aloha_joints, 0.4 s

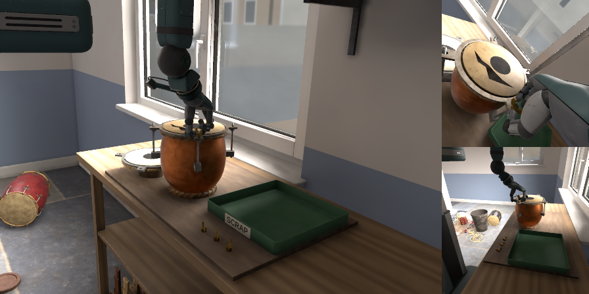R joints -19 59 123 -39 0, 479 161 999, 0 0 -100, 95 33 0, 13, tips 18 27 106, 17 66 108, 6 44 74. Torso joints 939. Camera -34 -671 1274, 55 78 -30, 82 -57 4
[-0.333, 1.037, 2.144, -0.686, 0.003, 0.13, 0.018, 0.027, 0.106, 0.017, 0.066, 0.108, 0.006, 0.044, 0.074, 0.939]

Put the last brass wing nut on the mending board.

[-0.333, 1.037, 2.144, -0.685, 0.003, 0.04, 0.018, 0.032, 0.106, 0.019, 0.058, 0.108, 0.006, 0.044, 0.073, 0.939]
